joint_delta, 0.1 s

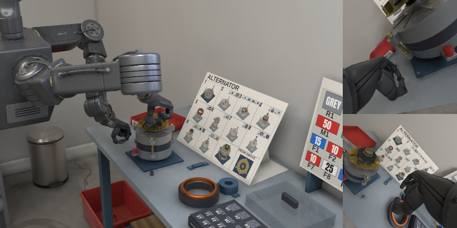R joints 117 58 -127 138 50 -59 82, 436 -170 222, 0 0 -100, 98 18 0, 15, tips 14 20 91, 14 59 92, 5 37 62, -8 33 55, -18 33 50. L joints 93 19 -142 120 31 -74 143, 414 111 32, 0 1 -100, -96 -27 0, 4, tips 15 -27 90, 15 -48 92, 5 -38 53, -8 -35 47, -18 -35 43. Torso joints 820. Base. Camera -136 -1307 795, 44 81 -39, 88 -48 0

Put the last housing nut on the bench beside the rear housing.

R496499499499495501502499t500500500i500500500m500500500r500500499l500500500 L435507512453458497489496t500495498i501507496m500500500r500500500l501501501 T502 B500500500
